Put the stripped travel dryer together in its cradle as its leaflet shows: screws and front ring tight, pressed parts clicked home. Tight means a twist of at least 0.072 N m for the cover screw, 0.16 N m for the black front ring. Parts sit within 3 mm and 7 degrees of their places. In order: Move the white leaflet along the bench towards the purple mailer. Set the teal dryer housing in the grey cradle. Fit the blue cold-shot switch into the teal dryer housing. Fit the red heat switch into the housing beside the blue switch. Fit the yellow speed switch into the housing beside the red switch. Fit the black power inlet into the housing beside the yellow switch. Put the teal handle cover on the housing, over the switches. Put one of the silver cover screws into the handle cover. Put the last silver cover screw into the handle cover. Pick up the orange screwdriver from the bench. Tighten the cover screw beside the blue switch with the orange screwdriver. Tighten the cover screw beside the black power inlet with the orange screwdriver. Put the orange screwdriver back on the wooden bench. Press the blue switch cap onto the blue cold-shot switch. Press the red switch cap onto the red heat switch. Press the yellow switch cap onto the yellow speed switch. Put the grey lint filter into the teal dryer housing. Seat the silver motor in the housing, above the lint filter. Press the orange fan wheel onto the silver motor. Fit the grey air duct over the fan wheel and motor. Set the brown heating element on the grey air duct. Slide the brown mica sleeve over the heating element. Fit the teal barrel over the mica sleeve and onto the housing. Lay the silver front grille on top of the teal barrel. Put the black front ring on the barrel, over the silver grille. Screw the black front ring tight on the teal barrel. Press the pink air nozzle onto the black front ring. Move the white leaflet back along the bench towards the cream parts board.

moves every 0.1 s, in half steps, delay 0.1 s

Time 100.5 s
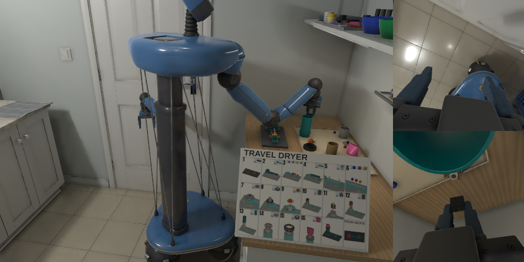C524 R671651656519590540410500543024e596639608 L404706730500600500600500508094e457666672

hold
hold
R500494498 L500494500
R500484500e500486500 L500484500e500486500
R500474500e500472500 L500474500e500472500
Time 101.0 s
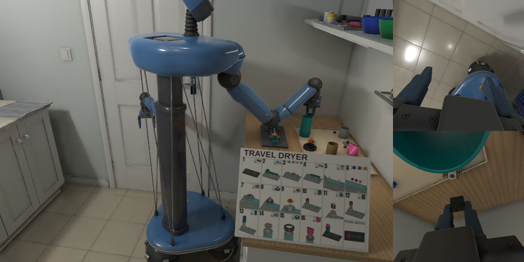C524 R671649656519590540410500543024e596638608 L405704730500600500600500508094e456665672

R500466500e500464500 L500466500e500462500
R500458498e500460500 L500458500e500460500
R500450500e504456500 L500450500e498458502
R500448500e504456502 L500448500e498460502
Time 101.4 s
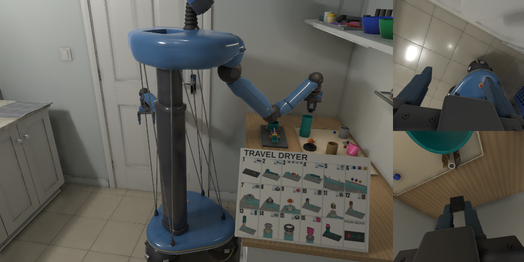C524 R671640656519590540410500543024e596629608 L405695730500600500600500508094e456656672

R500456500e502460500 L500458500e500460500
R500462500e500460500 L500464500e500460500
R500460500e500460500 L500462498e500460500
R500458500e500460500 L500458498e500460500
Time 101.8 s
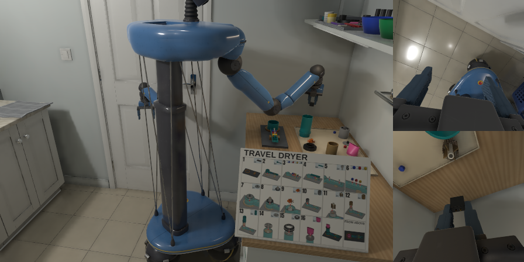C524 R671630656519590540410500543024e596620608 L405686730500600500600500508094e456647672

R500460500e500460500 L500460500e500460500
R500460500e500460500 L500460500e500460500
R498462500e500462500 L498462500e500460500
R498460500e500460500 L498460500e500460500
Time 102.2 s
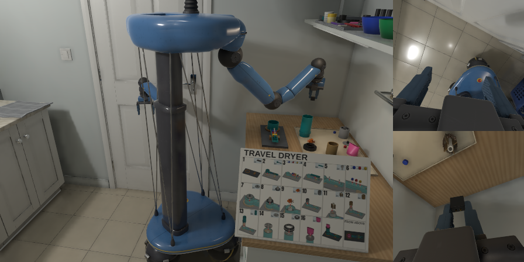C524 R671622656519590540410500543024e596613609 L405678730500600500600500508094e456640672

R500458500e500458500 L500458500e500460500
R500456498e502458500 L500458500e500460500
R500460498e500460500 L500462500e500460500
R500460500e500460500 L500460500e500460500
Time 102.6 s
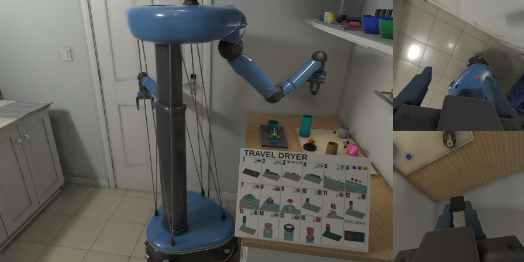C524 R671612656519590540410500543024e596602608 L404668730500600500600500508094e456629672

R500462500e500460500 L500460500e500460500
R500462500e500460500 L500460500e500460500
R500460500e500460500 L500460500e500460500
R500458500e500460500 L500460500e500460500
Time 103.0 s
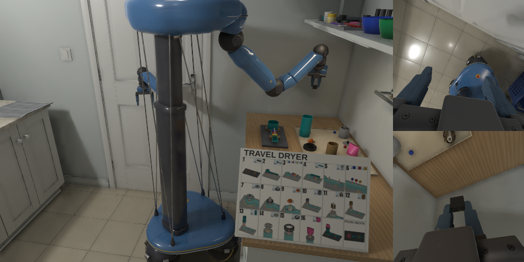C524 R671605656519590540410500543024e596595608 L404660730500600500600500508094e456622672

R500460500e500460500 L500462500e500460500
R500468500e498464498 L500468498e502460498
R500478500e496470498 L500478498e502466498
R498488498e496484498 L500488500e502482498
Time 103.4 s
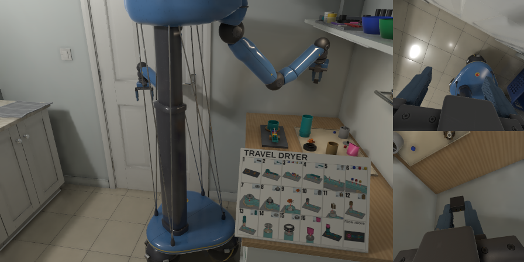C524 R671596656519590540410500543024e596585608 L404652730500600500600500508094e456612672

hold
R500500500
hold
hold
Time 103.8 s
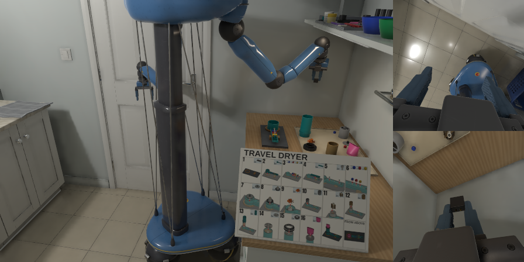C524 R671596656519590540410500543024e595584608 L405652730500600500600500508094e457611672

hold
R494516498
R486538498
R478566500
R474586498500498500500
